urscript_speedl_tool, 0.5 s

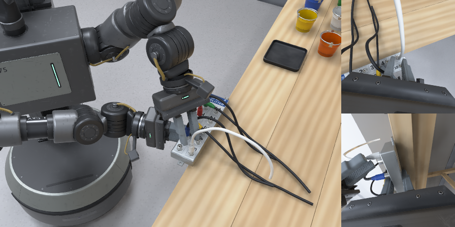R 59 686 509, 97 0 -25, 0 100 0, 22. L 42 624 462, 20 90 -39, -88 -1 -48, 19. Camera 1497, 0 76 65, 100 0 0

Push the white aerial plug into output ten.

speedl(in_tool([0.001, 0.004, 0.000, -0.01, 0.00, 0.00]), a=5) # right
rq_move(254) # right
speedl(in_tool([0.004, 0.005, 0.036, 0.00, 0.00, 0.00]), a=5) # left
rq_move(210) # left
